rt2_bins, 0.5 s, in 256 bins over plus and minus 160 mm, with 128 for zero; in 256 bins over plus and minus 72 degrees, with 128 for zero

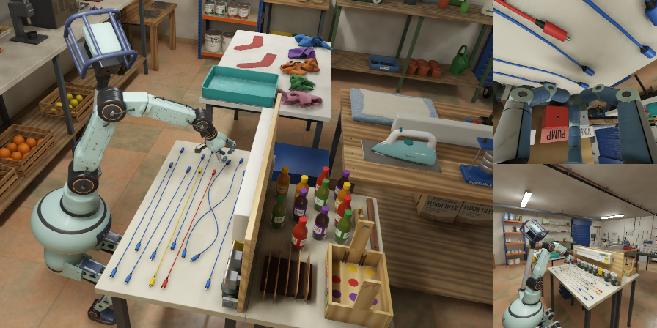R 533 266 76, 41 32 -85, -5 94 34, 18, tips 0 -18 133, 15 8 132, -15 8 132. Base. Camera 792 -1214 1165, -9 79 -60, 98 17 8

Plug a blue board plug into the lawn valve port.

0 126 133 122 150 162 91 219 128 128 128 128 128 128 128 128 128 128 128 128
